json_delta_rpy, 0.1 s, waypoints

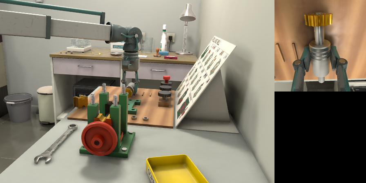R 758 498 34, 0 -1 -100, -100 1 0, 36. Base. Camera 931 -569 336, -13 95 -28, 99 14 3

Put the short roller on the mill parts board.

{"arm": {"position": {"x": 0.0, "y": 0.0, "z": -1.0}, "rotation": {"roll": 0.1, "pitch": -0.1, "yaw": 0.9}, "grip": 0.00}, "base": {"forward": -0.2, "left": 0.0, "turn_left": 0.0}}
